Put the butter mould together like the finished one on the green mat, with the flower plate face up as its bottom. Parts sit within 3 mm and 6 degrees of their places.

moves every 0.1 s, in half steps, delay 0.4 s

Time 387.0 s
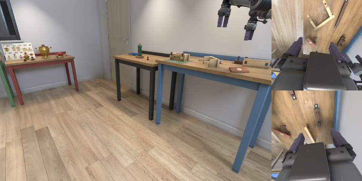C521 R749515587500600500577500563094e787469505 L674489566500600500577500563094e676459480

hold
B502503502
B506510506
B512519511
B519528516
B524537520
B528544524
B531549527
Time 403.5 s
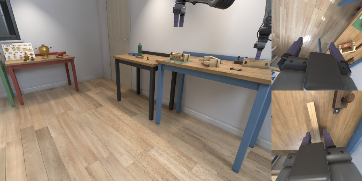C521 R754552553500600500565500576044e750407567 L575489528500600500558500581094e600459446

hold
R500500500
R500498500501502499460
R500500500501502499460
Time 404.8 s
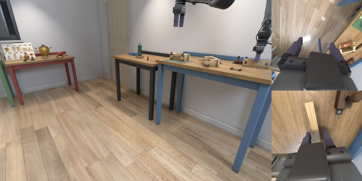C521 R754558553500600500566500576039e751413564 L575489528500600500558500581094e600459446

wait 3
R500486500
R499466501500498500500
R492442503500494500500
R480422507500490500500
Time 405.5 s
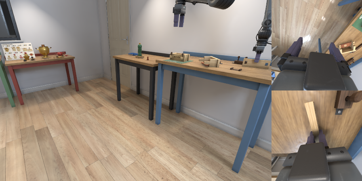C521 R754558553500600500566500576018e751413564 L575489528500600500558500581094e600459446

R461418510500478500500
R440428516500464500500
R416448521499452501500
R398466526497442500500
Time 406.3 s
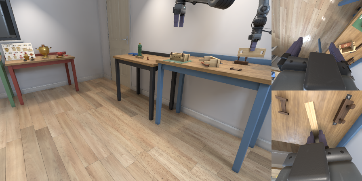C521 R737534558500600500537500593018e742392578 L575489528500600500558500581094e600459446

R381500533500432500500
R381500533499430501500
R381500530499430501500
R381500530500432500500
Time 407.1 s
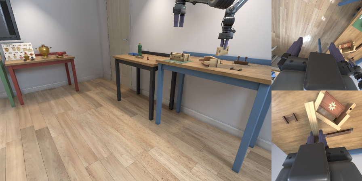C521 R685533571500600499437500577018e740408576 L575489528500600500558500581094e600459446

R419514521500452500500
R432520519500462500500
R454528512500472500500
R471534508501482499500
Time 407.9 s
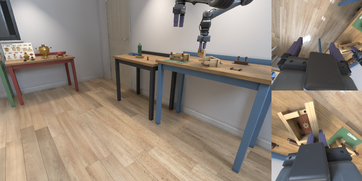C521 R647539582500600499401500512018e714435575 L575489528500600500558500581094e600459446

hold
hold
hold
R500510500
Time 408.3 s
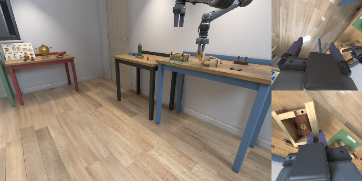C521 R646543582500600500400500509018e711438573 L575489528500600500558500581094e600459446

R501524501
R501536499
R501542499
R501544499
R503540500
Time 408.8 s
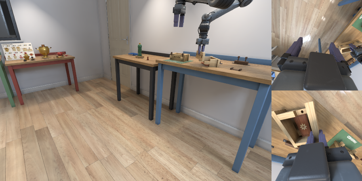C521 R646545582500600500400500509018e711438573 L575489528500600500558500581094e600459446

R503528500
R501518501
R500508500
hold
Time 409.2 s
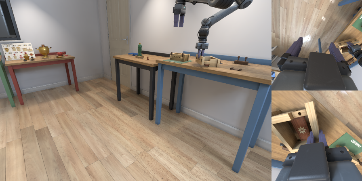C521 R646554582500600500400500510018e708442571 L575489528500600500558500581094e600459446

hold
R506500500
R511500499
R514500499
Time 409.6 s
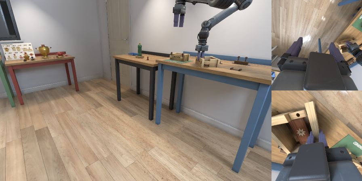C521 R647558582500600500400500509018e706444569 L575489528500600500558500581094e600459446

R514500499
R517500499
R520500499
R524500497
R527500497
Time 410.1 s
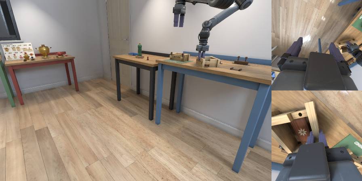C521 R648558581500600500400500509018e708443569 L575489528500600500558500581094e600459446

R530500497
R528500499
R523500499
R517500499
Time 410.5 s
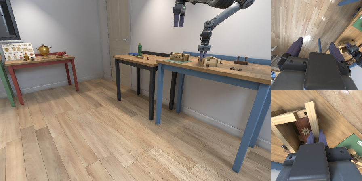C521 R653558581500600500400500509018e711442570 L575489528500600500558500581094e600459446

R510500498
hold
hold
hold
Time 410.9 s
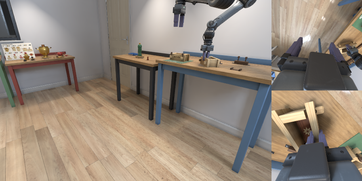C521 R659558581500600500400500509018e716439570 L575489528500600500558500581094e600459446

R500500500501498499500
R500500500500498500514
hold
hold
hold
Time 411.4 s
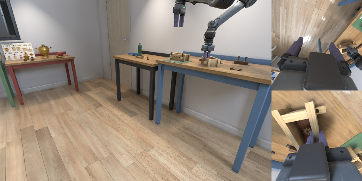C521 R660558580500600500400500509018e717439570 L575489528500600500558500581094e600459446

hold
hold
R500500500
hold
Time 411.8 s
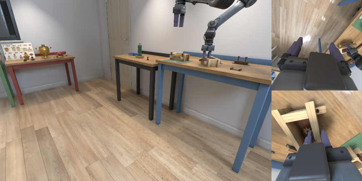C521 R660558580500600500400500509032e717439570 L575489528500600500558500581094e600459446

hold
R500486500
R501470501
R506450503501502499500
R514436499500508500500
R538438502500520500500
R570450504499534499500
R594468504499546499500
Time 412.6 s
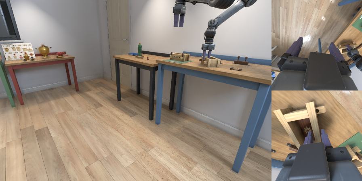C521 R660554580500600500400500509032e718437571 L575489528500600500558500581094e600459446

R608482506500552500500
R615492504500556500500
R616496506499558501506
R618498507499560501500
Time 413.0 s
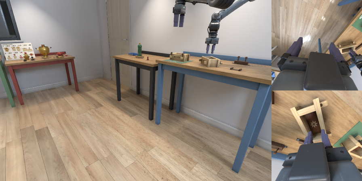C521 R668541581500600500403500524032e728426575 L575489528500600500558500581094e600459446

R618500507500560500500
R619500506500558500500
R619500506500558500500
R616500506500558500500
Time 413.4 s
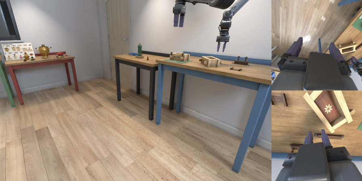C521 R697539582500600500425500566032e740405577 L575489528500600500558500581094e600459446

R612500505500556500500
R602502506501550499500
R591504504501544499500
R575506504500538500500
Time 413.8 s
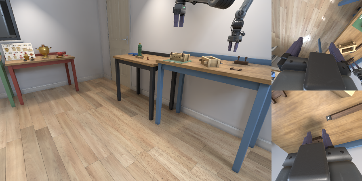C521 R720539583500600499457501590038e741396578 L575489528500600500558500581094e600459446

R562508503500532500500
R547510502500524500500
R533514500500516500500
R517516502
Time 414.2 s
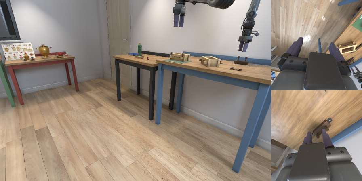C521 R743539584500600500495500600038e742394578 L575489528500600500558500581094e600459446

R504516501
R497510500
hold
hold
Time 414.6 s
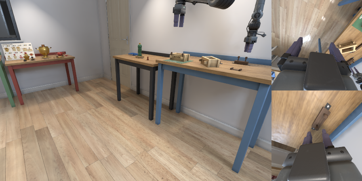C521 R754541584500600499514500599038e744397576 L575489528500600500558500581094e600459446

R501514499
R501530499
R500540497
R500540500
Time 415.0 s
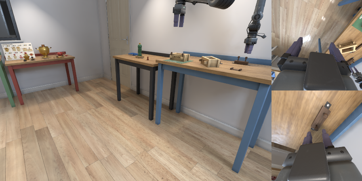C521 R754544585500600500515500599038e745399575 L575489528500600500558500581094e600459446

R500532500
R500522500
R500510500
hold
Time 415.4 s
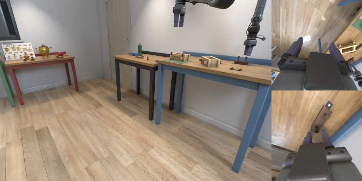C521 R754550584500600499515500599038e747407571 L575489528500600500558500581094e600459446

hold
R501500499500500500462
hold
hold
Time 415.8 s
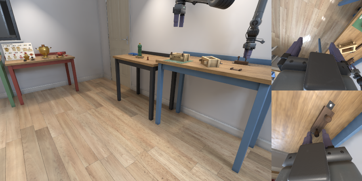C521 R754554584500600500515500599038e747410569 L575489528500600500558500581094e600459446

hold
hold
hold
hold
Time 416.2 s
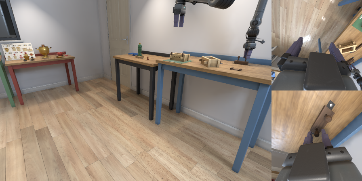C521 R755554584500600500515500599027e747410569 L575489528500600500558500581094e600459446

hold
R500486500
R499468501
R499444504
R492428503
R466426504
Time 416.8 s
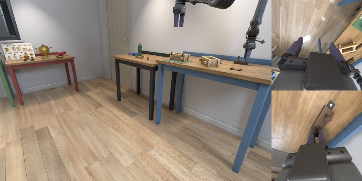C521 R754554584500600500515500599016e747410569 L575489528500600500558500581094e600459446

R439436507
R417452511
R402468513
R392482515
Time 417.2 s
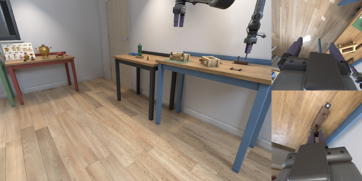C521 R751539585500600500515500599016e743394578 L575489528500600500558500581094e600459446

R386490515500502500500
R383496515
R380500516500500500500
R380500516
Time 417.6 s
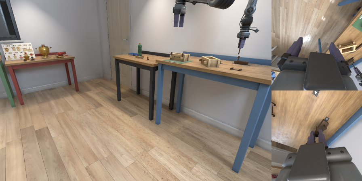C521 R733531587500600500515500599016e738386581 L575489528500600500558500581094e600459446

R383500515
R385502517
R386502515
R390502514
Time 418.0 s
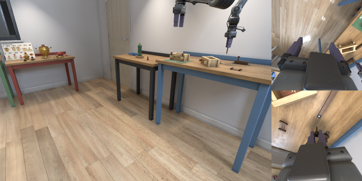C521 R707530591500600500515500599016e739391581 L575489528500600500558500581094e600459446

R399504513
R407506513
R418510510
R438514509
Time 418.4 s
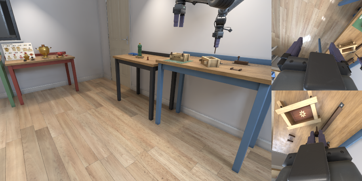C521 R679531595500600500515500599016e735416576 L575489528500600500558500581094e600459446

R456516506
R478518504
R494518500
hold
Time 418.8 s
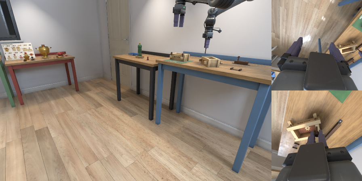C521 R661533598500600500515500599016e722430575 L575489528500600500558500581094e600459446

R503502500
hold
hold
hold
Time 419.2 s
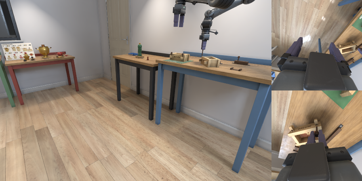C521 R658536598500600500515500599016e719433575 L575489528500600500558500581094e600459446

hold
R500508500501500501500
R500514500500500503500
R501520499500500503500
R500522500
R500524500
R500522500
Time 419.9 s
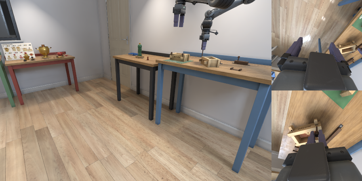C521 R658536598500600500515500599016e719433574 L575489528500600500558500581094e600459446

R500518500
R500518500
R500522500
R501530499
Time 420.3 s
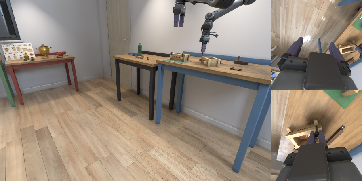C521 R658542598499600500515500599016e718435573 L575489528500600500558500581094e600459446

R503532497
R504532498
R504530498
R504524498
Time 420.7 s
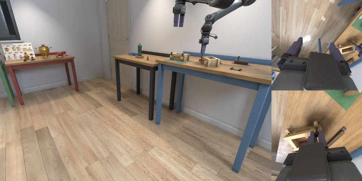C521 R658546598498600500515500599016e716437572 L575489528500600500558500581094e600459446

R504516498
hold
hold
R504506498501500499513
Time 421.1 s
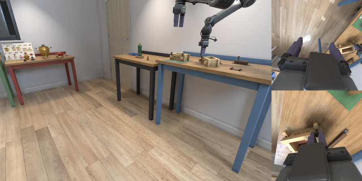C521 R658550598498600500515500599016e715439571 L575489528500600500558500581094e600459446

R504502498
R503500500
hold
hold
hold
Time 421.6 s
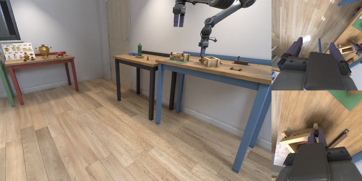C521 R658551598498600500515500599016e715440571 L575489528500600500558500581094e600459446

hold
hold
R500484500
R504468498
R524458500
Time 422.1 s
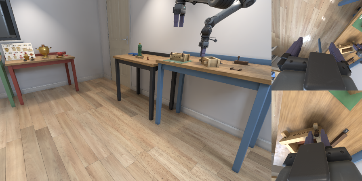C521 R658551598499600501515499599029e715439571 L575489528500600500558500581094e600459446

R545456498
R576464499
R603476499
R617486499
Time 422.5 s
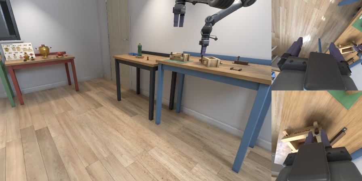C521 R659546598499600501515499599029e717438571 L575489528500600500558500581094e600459446

R620492499
R624498497499500499500
R624500497499500499509
R623500498
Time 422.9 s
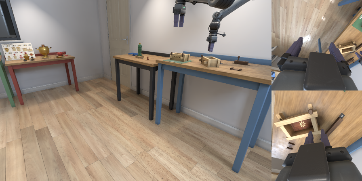C521 R678539597499600501515499599029e730426573 L575489528500600500558500581094e600459446

R622500497
R619502497
R612502499
R600504499
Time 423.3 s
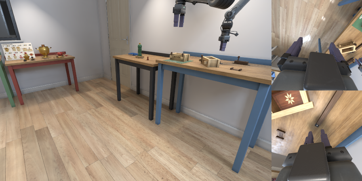C521 R705539597500600500515500599029e741409575 L575489528500600500558500581094e600459446

R588508499
R569512498
R551514498
R525516499
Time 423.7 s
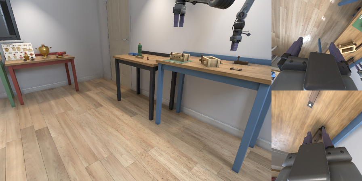C521 R731539596500600500515500599038e742397577 L575489528500600500558500581094e600459446

R507518498
hold
hold
hold
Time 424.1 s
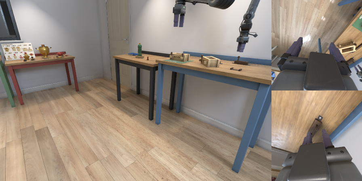C521 R745542596500600500515500599038e744398576 L575489528500600500558500581094e600459446

hold
R500516500
R501530501
R501540499499500499500
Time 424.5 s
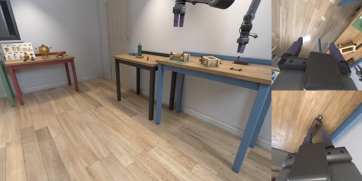C521 R745544596500600500515500599038e745401574 L575489528500600500558500581094e600459446

R501540501
R499534501
R500522500
R500510500
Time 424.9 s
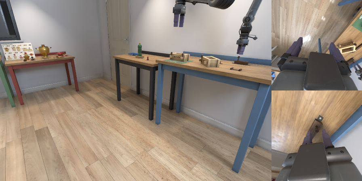C521 R745549596500600500515500599038e746408571 L575489528500600500558500581094e600459446

hold
hold
R500500500500500500462
hold
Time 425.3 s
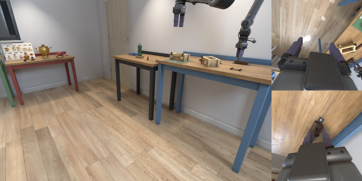C521 R745554596500600499515501599038e746414569 L575489528500600500558500581094e600459446

hold
hold
hold
hold
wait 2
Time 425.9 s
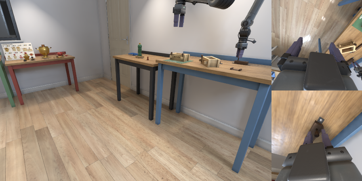C521 R745555596500600500515500599027e746414568 L575489528500600500558500581094e600459446

hold
hold
R501500501
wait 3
R500486500
R500468500
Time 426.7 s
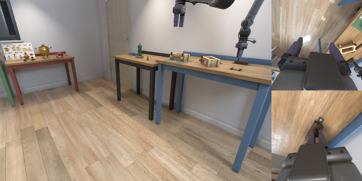C521 R745555596500600500515500599016e746414568 L575489528500600500558500581094e600459446

R500444503
R491428498500500500500
R468426487
R444436479
R422454470
